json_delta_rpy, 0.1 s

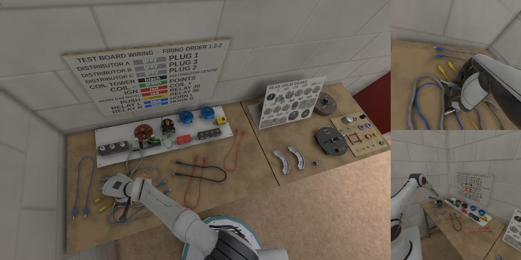R 463 642 5, -16 11 -98, 47 88 3, 13, tips 24 43 154, 25 92 157, 9 61 106, -14 57 94, -30 55 85. Base. Camera 360 365 989, 43 -14 -89, -9 -99 11

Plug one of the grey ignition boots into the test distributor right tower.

{"arm": {"grip": 0.09}}
